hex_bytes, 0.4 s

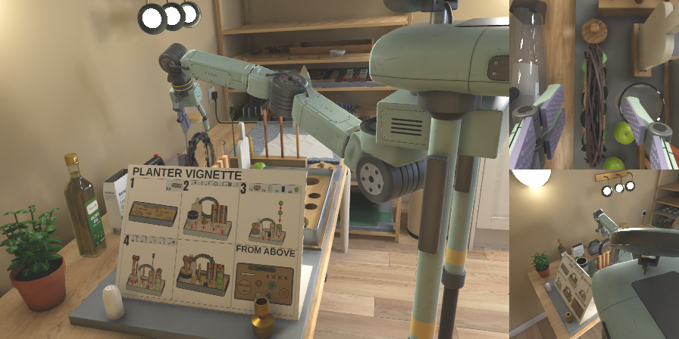R -218 368 1360, 10 93 36, 96 0 -27, 60. Base. Camera 625, -3 37 93, 100 7 0

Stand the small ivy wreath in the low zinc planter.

76D7FE96D8107F0807806800800800
